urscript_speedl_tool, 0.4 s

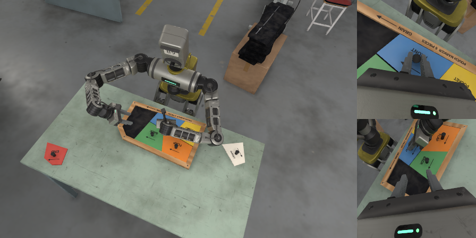R -193 1121 683, 70 69 18, 26 0 -97, 50. L 11 1251 759, 1 72 69, 100 0 -2, 21. Base. Camera 1293, 6 85 52, 100 -7 0

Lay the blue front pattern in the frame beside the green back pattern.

speedl(in_tool([0.000, 0.000, 0.000, 0.00, 0.00, 0.00]), a=5) # right
rq_move(140) # right
speedl(in_tool([0.001, -0.001, -0.001, 0.01, 0.01, 0.00]), a=5) # left
rq_move(140) # left
set_base([0.000, 0.000, 0.000])
